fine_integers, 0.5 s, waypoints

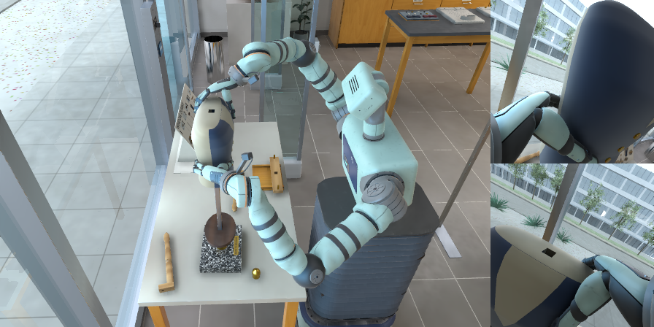R 573 51 580, 18 33 -93, 98 -10 15, 81, tips 11 -16 100, 17 93 102, 3 90 105. L 576 143 471, -3 -94 -33, -100 3 0, 81, tips 12 8 104, 17 -92 102, 2 -90 105. Base. Camera 504 955 1142, -2 -77 -64, -100 3 -1
57335,5070,58037,-21769,-20181,-5487,8060,1105,-1639,10024,1696,9314,10167,302,8993,10518,57593,14307,47093,14256,-14698,10116,8060,1185,825,10378,1698,-9178,10245,224,-8975,10543,0,0,0

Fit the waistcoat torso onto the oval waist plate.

57382,5168,57553,-21753,-20240,-5507,8060,1071,-247,10337,1736,8087,10535,408,7933,10627,57624,14184,46705,14271,-14692,10033,7130,1660,-797,10682,1826,-8277,10535,214,-7884,10688,-3,14,2
